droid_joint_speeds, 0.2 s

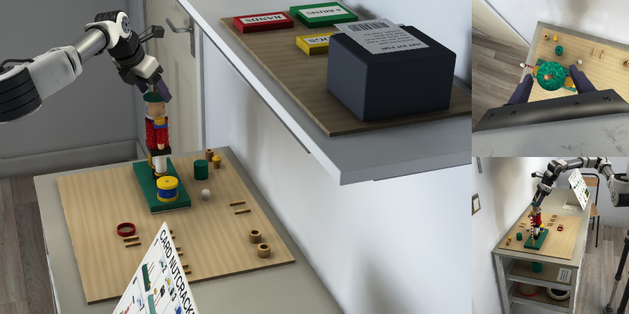R joints 71 106 -79 124 -85 63 28, 721 12 280, 44 25 -86, 48 -87 0, 73. Torso joints 677. Base. Camera 351 -1685 1044, 28 83 -48, 95 -32 -1

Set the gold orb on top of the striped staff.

[0.00, 0.00, 0.00, 0.00, 0.00, 0.00, 0.00, 0.34, 0.000, 0.000, 0.000, 0.00]
